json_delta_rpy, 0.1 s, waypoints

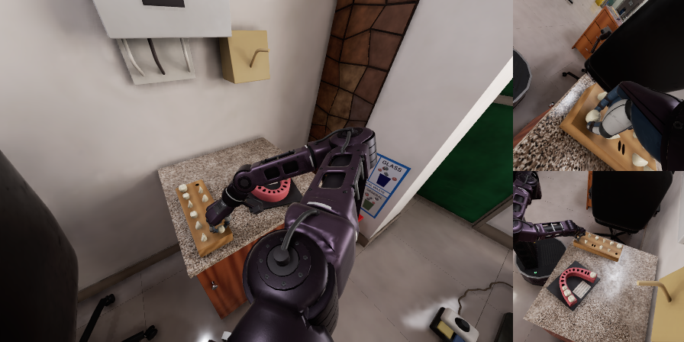R 301 -328 60, 11 -9 -99, 60 80 0, 9, tips 12 24 105, 13 53 105, 6 37 53, -8 35 47, -18 35 43. Base. Head -69 39. Camera 81 -83 543, 28 -72 -63, -93 -37 0

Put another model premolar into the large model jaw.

{"arm": {"position": {"x": -3.6, "y": -7.7, "z": 58.1}, "grip": 0.00, "thumb": {"thumb_x": 1.3, "thumb_y": 14.2, "thumb_z": -4.0}, "index": {"index_x": 2.1, "index_y": -13.3, "index_z": -4.2}, "middle": {"middle_x": 0.0, "middle_y": 1.0, "middle_z": -0.9}, "ring": {"ring_x": -0.1, "ring_y": 0.1, "ring_z": 0.0}, "little": {"little_x": 0.4, "little_y": -0.4, "little_z": 0.7}}, "base": {"forward": 0.2, "left": 0.5, "turn_left": 0.1}, "head": {"pan": 0.2, "tilt": 0.0}}
